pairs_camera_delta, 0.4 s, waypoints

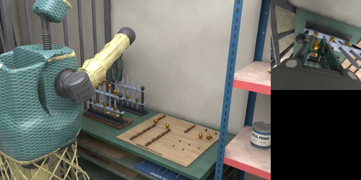R -138 -89 2308, -1 94 33, 77 21 -60, 21. Base. Camera 915, 0 -94 -33

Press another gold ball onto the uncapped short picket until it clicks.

position x=+0 y=-25 z=-10 rotation rx=+0.2 ry=+0.0 rz=-0.1 grip=+14 | base forward=+0 left=+0 turn_left=+0.0
